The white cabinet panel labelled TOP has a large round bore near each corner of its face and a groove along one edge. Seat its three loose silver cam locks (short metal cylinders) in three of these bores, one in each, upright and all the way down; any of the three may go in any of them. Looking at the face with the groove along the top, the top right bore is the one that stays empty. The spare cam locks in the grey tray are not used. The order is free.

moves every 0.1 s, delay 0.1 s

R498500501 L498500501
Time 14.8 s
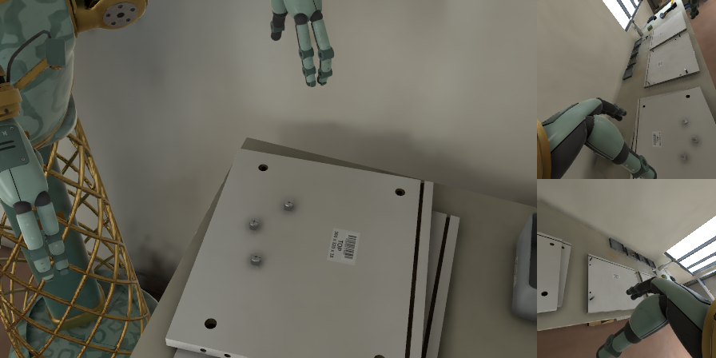C546 R449619345500600500545500411081t513490603i518589604m503590605e383562367 L511611406500600500455500589081t513510603i518411604m503411605e452556414

Lm500501500
Li498500500m500516499
Li497500500m500537488
Li496500500m501547468
Li497500500m502536463
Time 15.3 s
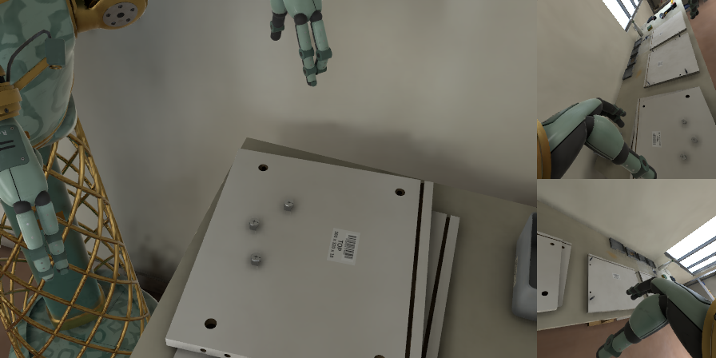C546 R449619345500600500545500411081t513490603i518589604m503590605e383562367 L511611406500600500455500589073t513510603i516411604m503438599e452556414

Lm501516473
Li499500500m501504488
Lm500502494
Lt500499500i500501500m500500496
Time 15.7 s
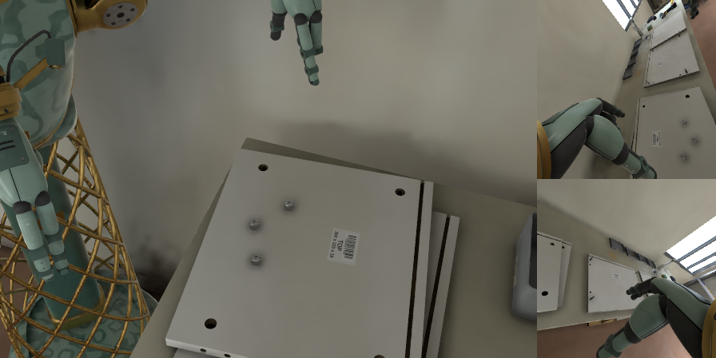C546 R449619345500600500545500411081t513490603i518589604m503590605e383562367 L511611406500600500455500589061t513510603i513411604m505463566e452556414

L499506500500502500500t500491501i500509501m500500497
L499517500500505500500t500487501i500511501
L498529501500509500500t500485501i500515501e519504496
L499539501500513499500t500487500i500514500e527507494
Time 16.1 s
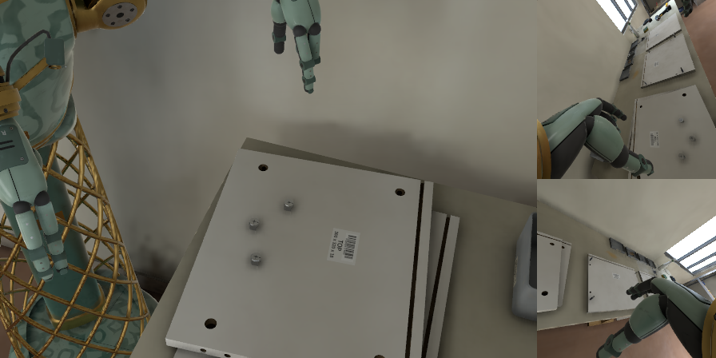C546 R449619345500600500545500411081t513490603i518589604m503590605e383562367 L511616406500600500460500592046t513501604i513421605m505463563e454556414

R499500500 L499546500500515499500t500488500i500513500
L499548500500515500500t500487500i500512500
L498548501500515500500t500496500i500504500
L498547501500515499500t501486498i501513498m500500498
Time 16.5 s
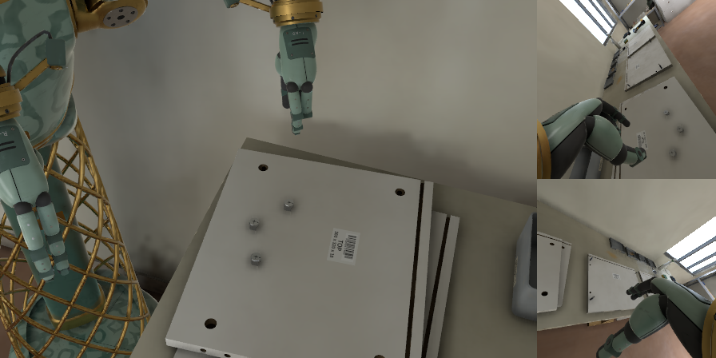C546 R449619345500600500545500411081t513490603i518589604m503590605e383562367 L511637406500600500481500598023t513486605i513437605m505463563e468559414

L498547501500516499500t500498500i500503500m500500499
L498548501500516500500t500497500
L499544501500514500500t500491498i500509498
L499538501500512499500t499500500i499499500m500500501
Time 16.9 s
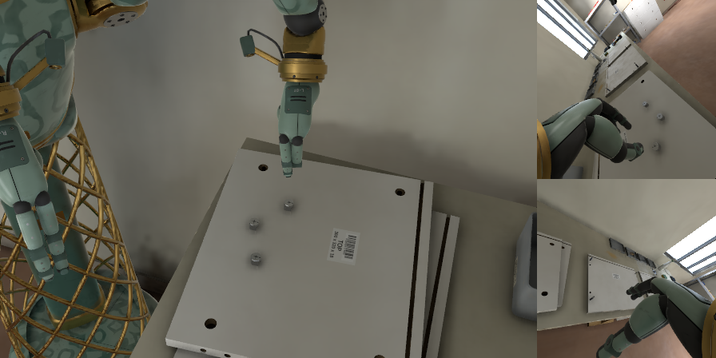C546 R449619345500600500545500411081t513490603i518589604m503590605e383562367 L511658406499600500505500600016t513481604i513441605m505463562e485569416

L498529500500510499500
L498518501500506499500
L498509501500503499500
Lt500501500
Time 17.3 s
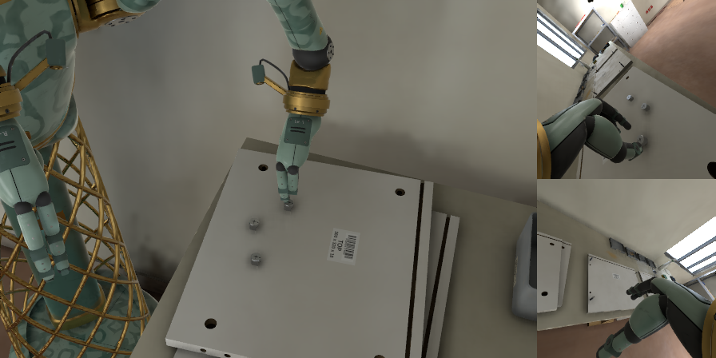C546 R449619345500600500545500411081t513490603i518589604m503590605e383562367 L511670406500600500518500598015t512480604i513441605m505463562e494579416

hold
hold
hold
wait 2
L498499501
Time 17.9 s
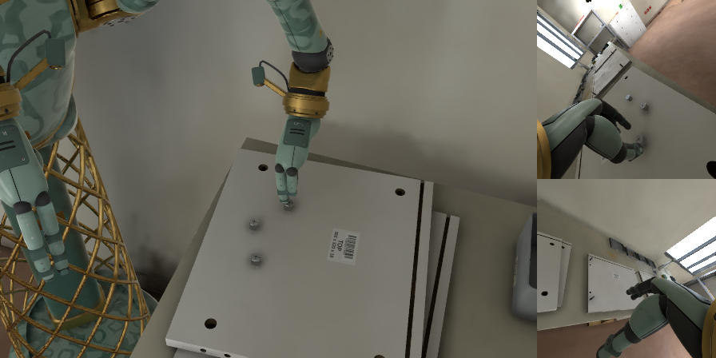C546 R449619345500600500545500411081t513490603i518589604m503590605e383562367 L511670406500600500518500598016t512481604i513441605m505463562e494580416

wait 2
L498500500
L499503499
L501506498
L501508499
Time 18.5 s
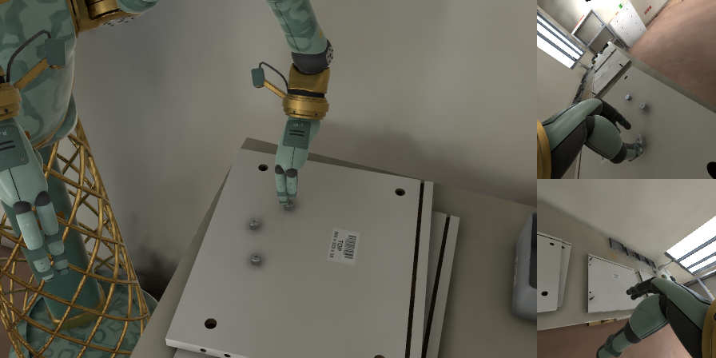C546 R449619345500600500545500411081t513490603i518589604m503590605e383562367 L511671405500600500518500598016t512481604i513441605m505463562e494580416

L499510500
L498510501
L498509501
L499506500
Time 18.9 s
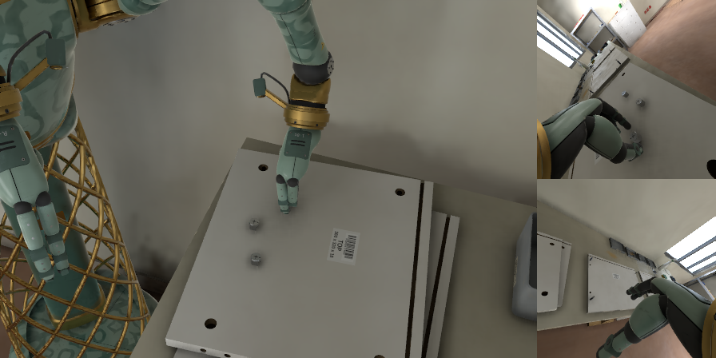C546 R449619345500600500545500411081t513490603i518589604m503590605e383562367 L511675405500600500518500598016t512481604i513441605m505463562e497583416

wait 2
L498499501
Lt500496500i500503500
Li500504500
Lt500496500i500504500
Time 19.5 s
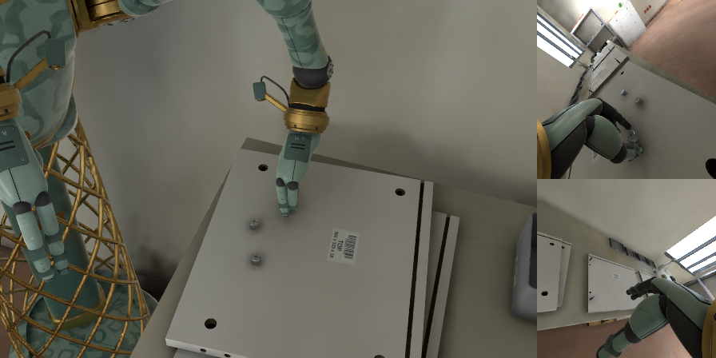C546 R449619345500600500545500411081t513490603i518589604m503590605e383562367 L511676405500600500518500598015t512480604i513441605m505463562e497585416

Lt500496500i500504500
Li500504500
Lt500497500i500504500
Lt500497500i500505500
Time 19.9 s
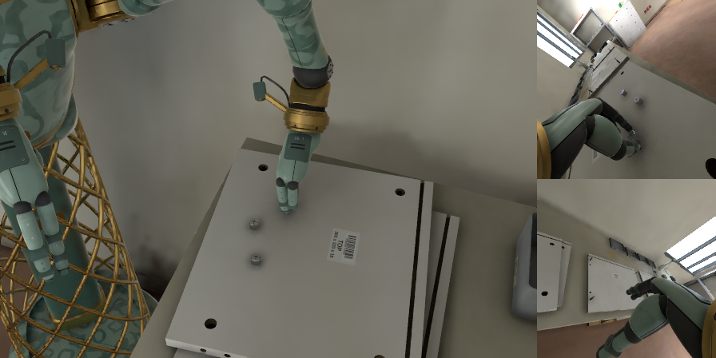C546 R449619345500600500545500411081t513490603i518589604m503590605e383562367 L511676405500600500518500598008t513475604i513446605m505463562e497585416

Lt500497500i500505500
Lt500501500i500501500
Lt501496499i501504499m500500499
Lt501493498i501506498m500500497
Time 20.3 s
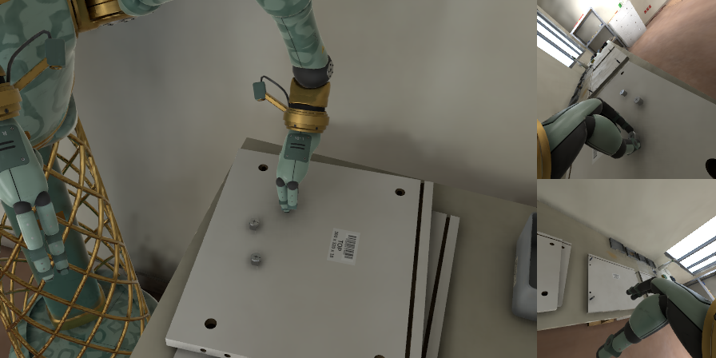C546 R449619345500600500545500411081t513490603i518589604m503590605e383562367 L511676405500600500518500598005t513474605i513449606m505463562e497585416

L498496501501501501500
L498492502501503501500t501493498i501506498m500500497
L496485506502505502500m500500497
L493481514503508504500i501506498
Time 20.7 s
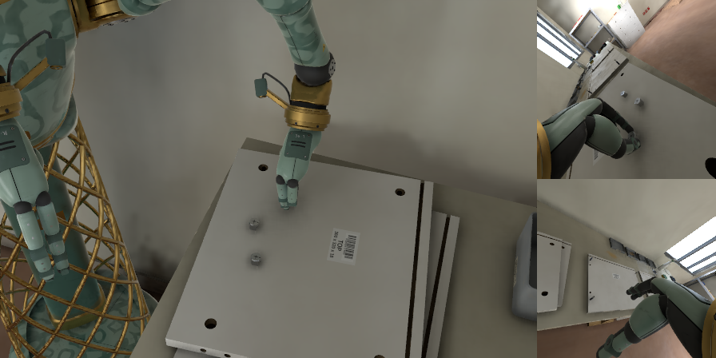C546 R449619345500600500545500411081t513490603i518589604m503590605e383562367 L511675405499600500520500598004t513473604i513450605m505463560e496584416

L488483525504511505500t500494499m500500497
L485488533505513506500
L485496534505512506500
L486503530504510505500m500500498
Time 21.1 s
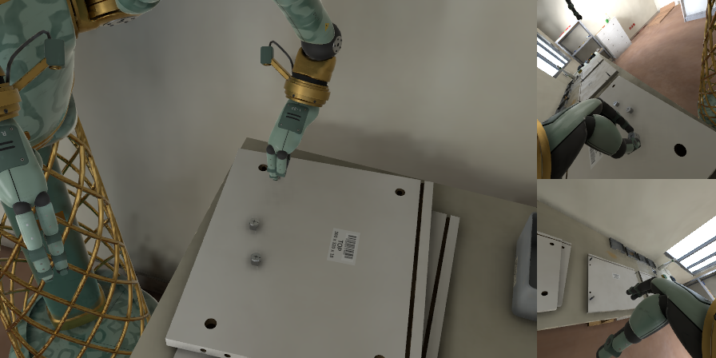C546 R449619345500600500545500411081t513490603i518589604m503590605e383562367 L507668415493600507535496593004t513473604i513450605m505463556e495580416

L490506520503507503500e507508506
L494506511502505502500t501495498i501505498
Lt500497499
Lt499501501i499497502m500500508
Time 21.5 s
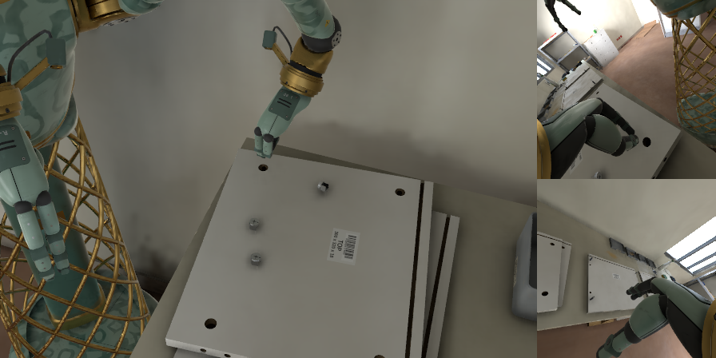C546 R449619345500600500545500411081t513490603i518589604m503590605e383562367 L503670425488599512546495588000t513467603i514456603m505463554e497583418

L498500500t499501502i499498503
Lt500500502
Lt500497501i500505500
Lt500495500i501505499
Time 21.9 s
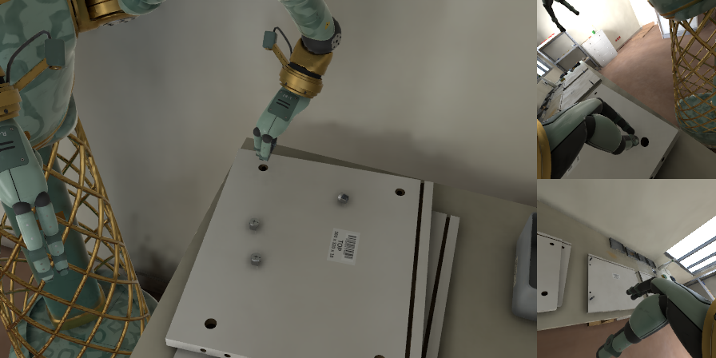C546 R449619345500600500545500411081t513490603i518589604m503590605e383562367 L502670425488599513547494588000t512468605i513453606m505463562e497583418

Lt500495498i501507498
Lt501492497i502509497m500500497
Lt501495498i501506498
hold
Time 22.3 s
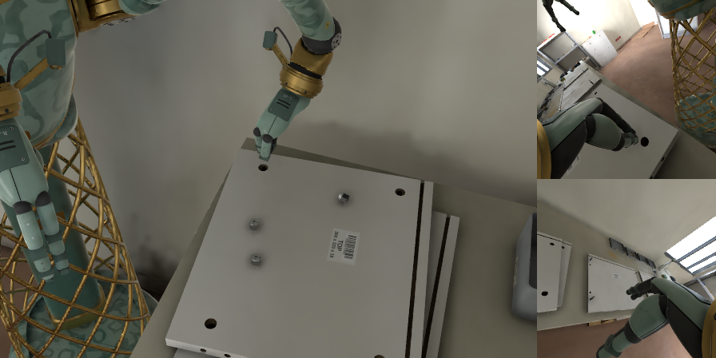C546 R449619345500600500545500411081t513490603i518589604m503590605e383562367 L503670425488599513547494588000t512466604i514457605m505463562e497583418

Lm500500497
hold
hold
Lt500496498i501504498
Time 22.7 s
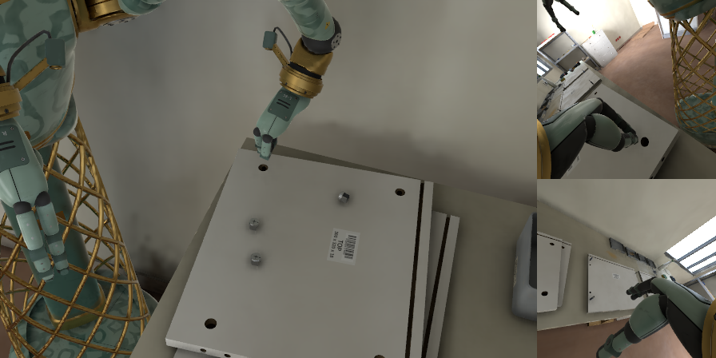C546 R449619345500600500545500411081t513490603i518589604m503590605e383562367 L503670425488599513547494588000t513466604i514457605m505463558e497583418

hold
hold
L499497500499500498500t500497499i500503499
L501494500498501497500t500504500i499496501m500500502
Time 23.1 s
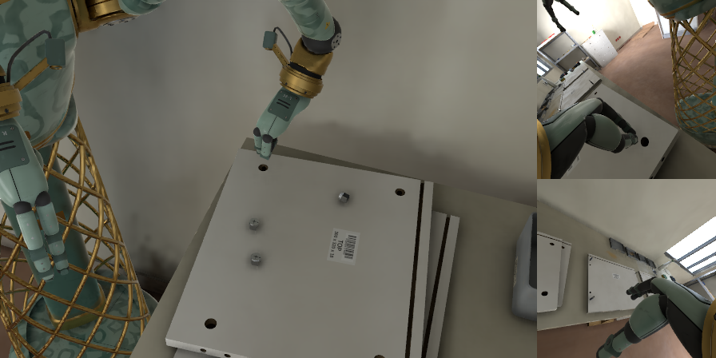C546 R449619345500600500545500411081t513490603i518589604m503590605e383562367 L503670425488599513547494588000t512466604i515457605m505463557e497583418

L505492498496501494500t500513500i499486501m500500504
L510491495494501491500t500517500i499481500m500500505
L515493492493502489500
L519496490491502487500
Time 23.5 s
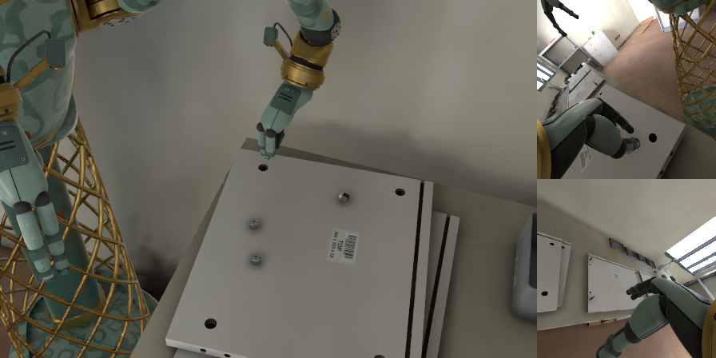C546 R449619345500600500545500411081t513490603i518589604m503590605e383562367 L506667424497600507547495588008t512475604i513446606m505463561e496580419

L521498489490502487500i499497500
L521500489491502486500
L521502489491502486500
L521503490491502486500i500501500
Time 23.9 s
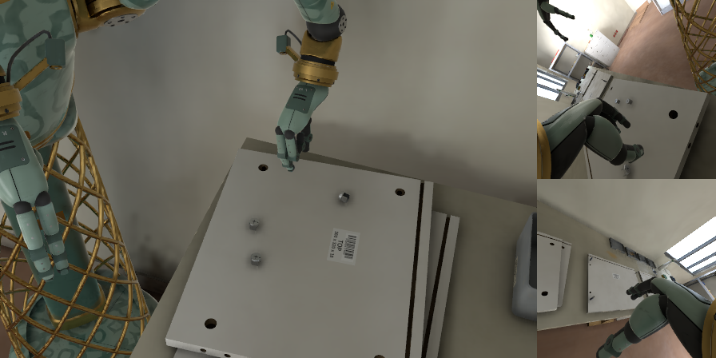C546 R449619345500600500545500411081t513490603i518589604m503590605e383562367 L516666418517598493550498587020t512483604i513437606m505463562e496578424

L521505490491502486500
L519506490491502486500
L517507491491502488500
L514508493493502490500
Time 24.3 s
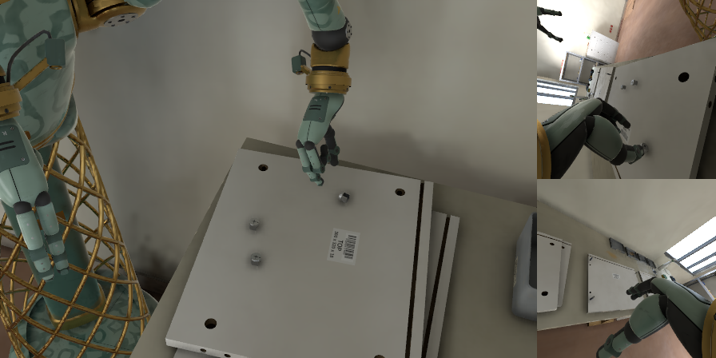C546 R449619345500600500545500411081t513490603i518589604m503590605e383562367 L526668413536591479552499585021t512484604i513438606m505463562e499581430

L508508496495501492500
L502507499497500495500
L499509500e505510508
L498512500
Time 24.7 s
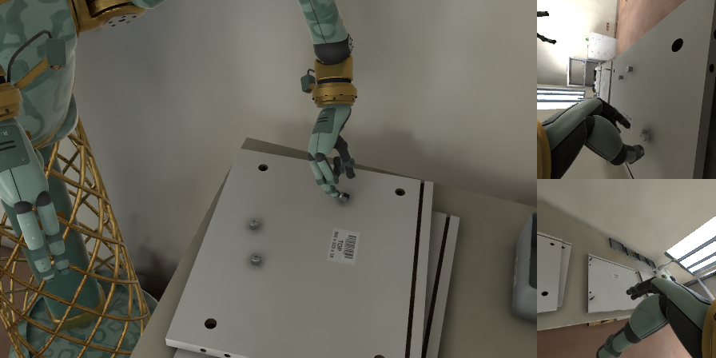C546 R449619345500600500545500411081t513490603i518589604m503590605e383562367 L532672410546584471554500584021t512484604i513438606m505463562e502586434

L498512501
L498509501
L498505500
hold
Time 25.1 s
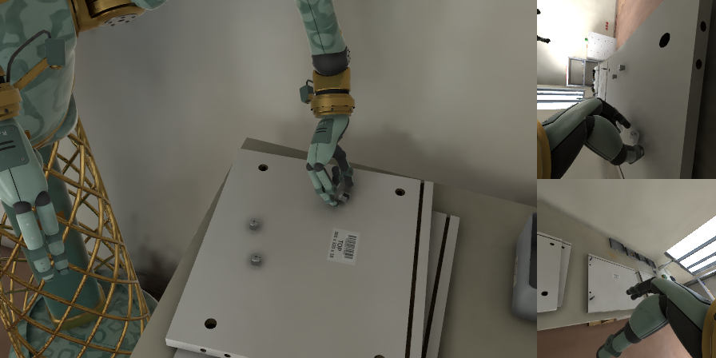C546 R449619345500600500545500411081t513490603i518589604m503590605e383562367 L531677410546584471554500584021t512484604i513438606m505463562e504590436

hold
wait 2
L499499501t500497501i500505500
Lt500496501i500506500
Li500506500
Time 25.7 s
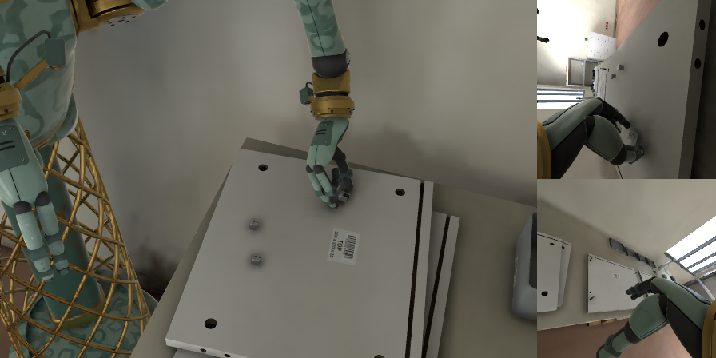C546 R449619345500600500545500411081t513490603i518589604m503590605e383562367 L531677410546584471554500584020t512483604i513439606m505463562e504590436

Lt500495500i500506500
Lt500494500i500506500
Lt500494500i500506500
Lt500495500i501507500
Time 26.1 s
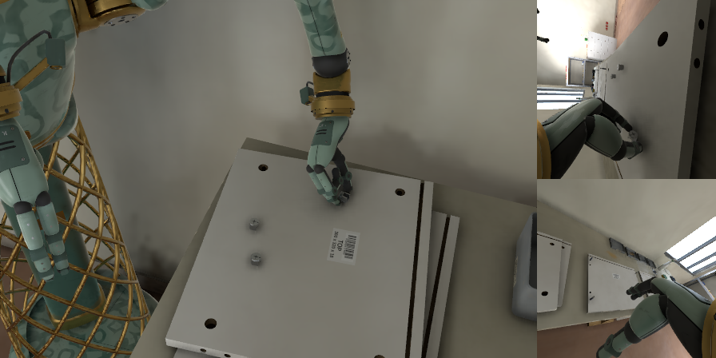C546 R449619345500600500545500411081t513490603i518589604m503590605e383562367 L532677410546584471554500584010t512478605i513446606m505463562e504590436

Lt500494500i501507500
Lt500497499i500503499
Lt501493498i501507497m500500499
L498499500500500501500t501492497i501508496m500500497
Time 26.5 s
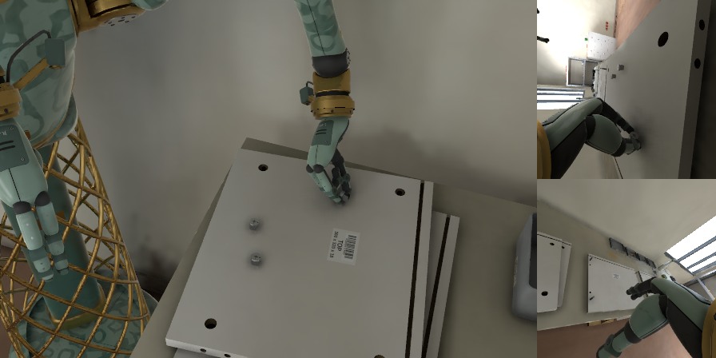C546 R449619345500600500545500411081t513490603i518589604m503590605e383562367 L531677410546584471554500584005t512474605i513450607m505463562e504590436

L498495500502499506500t501490497i501509497
L498492499505497512500m500500497
L495490499506495515500t501491498m500500497
L493490499506495516500
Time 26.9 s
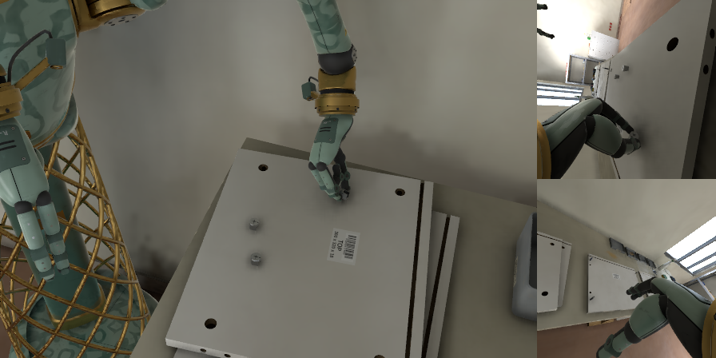C546 R449619345500600500545500411081t513490603i518589604m503590605e383562367 L531675410538589475552502586004t512473605i513451606m505463559e503589433

L491493499506496516500
L490496499506496516500m500500497
L489497499506495516500
L488498500506495516500
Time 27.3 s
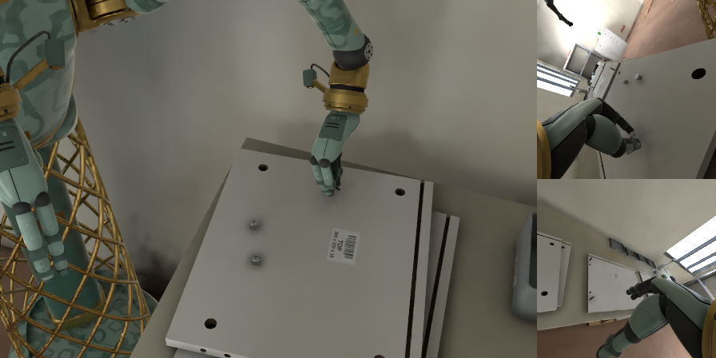C546 R449619345500600500545500411081t513490603i518589604m503590605e383562367 L527673410517598486545505589004t512473605i513451606m505463557e502588427

L487499500506496516500
L486499499505496515500
L486499499505495515500
L486499499506495516500
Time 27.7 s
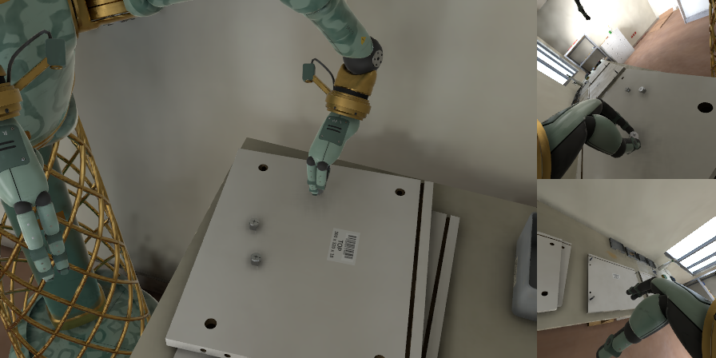C546 R449619345500600500545500411081t513490603i518589604m503590605e383561367 L522672410493600496537507593004t512473605i513451606m506463555e502590422

L486500499506496516500
L487500500506496516500
L488501500506496516500
L489502500506495515500
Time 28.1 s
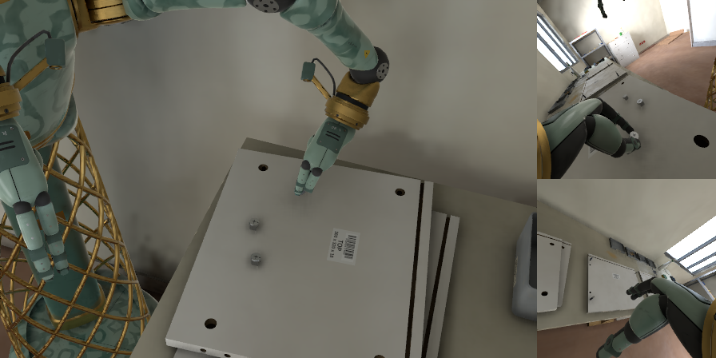C546 R449619345500600500545500411081t513490603i518589604m503590605e383561367 L515672410469595504529506596004t512473605i513451606m506463555e502595420

L491504500506495515500
L493506500505496515500
L495508499505496516500
L497508500505495515500
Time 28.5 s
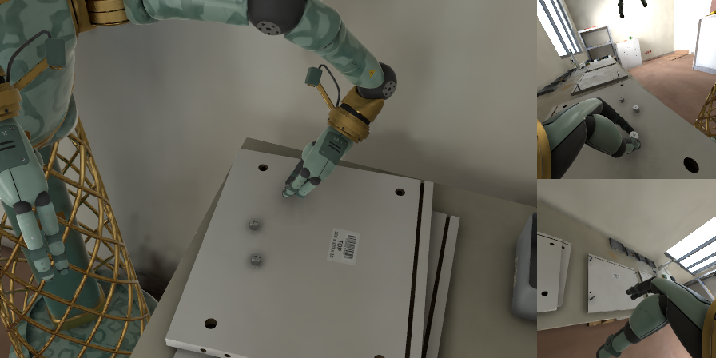C546 R449619345500600500545500411081t513490603i518589604m503590605e383561367 L511674410447584509521503598004t512473605i513451606m506463555e504603420

L498505501504497508500
L498502500501499502500
L497500500
hold
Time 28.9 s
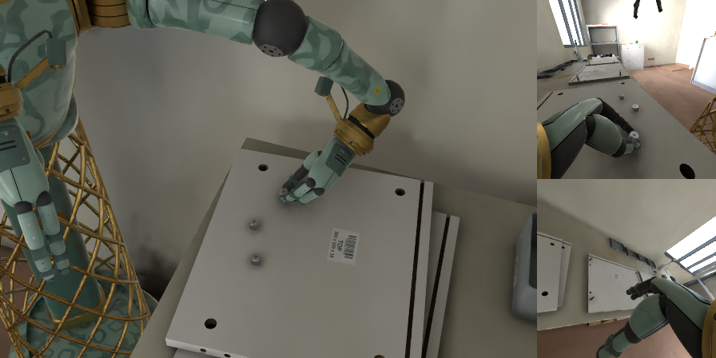C546 R449619345500600500545500411081t513490603i518589604m503590605e383561367 L511676409435575511517500599004t512473605i513451606m506463555e505611421

hold
hold
Lt501496499i501504499
Lt499500500i500501500
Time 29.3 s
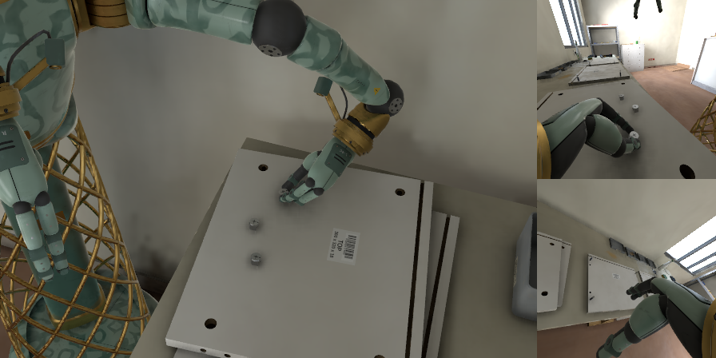C546 R449619345500600500545500411081t513490603i518589604m503590605e383561367 L511676409435575511517500599004t512473605i513451606m506463555e505611422

Lt500502500i500499500
Lt500503500i500497500
Lt500504500i499496500
Lt500507500i499491500m500500502
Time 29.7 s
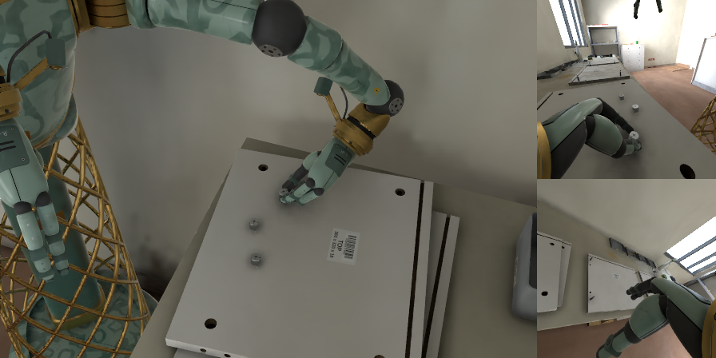C546 R449619345500600500545500411081t513490603i518589604m503590605e383561367 L511676409435575511517500599007t512476605i513449606m506463555e505611422

Lt500505499m500502503
Li500494499m500501504
Lm500501503
hold
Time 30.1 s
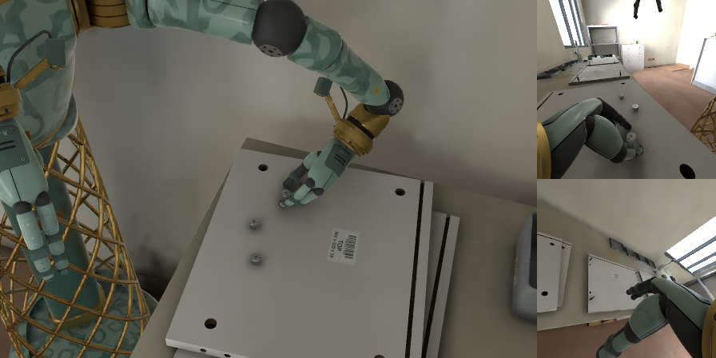C546 R449619345500600500545500411081t513490603i518589604m503590605e383561367 L511677409435575511517500599016t512481604i512441606m506464558e505611421

Lm500500502
Lm500499503
L498498501500500499500
L498497501500499497500
L497496500500498495500
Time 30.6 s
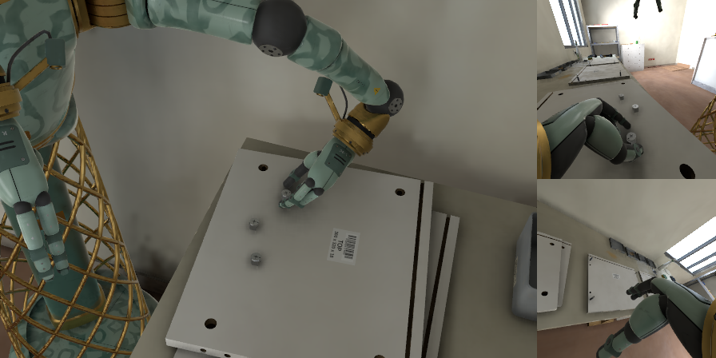C546 R449619345500600500545500411081t513490603i518589604m503590605e383561367 L511676410435576511517500599017t512482604i513440605m506464562e505610421

L497494500500498492500
L497492501499497488500
L496490501499496485500e495468498
L496489501499495484500
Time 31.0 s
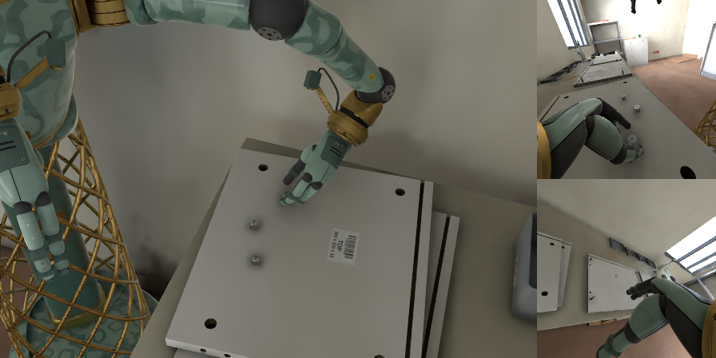C546 R449619345500600500545500411081t513490603i518589604m503590605e383561367 L511674409445583508513499599017t512482604i513440605m506463562e504601419

L496489502499495485500
L496490502500495485500
L496490502500495484500
L496492503499496484500
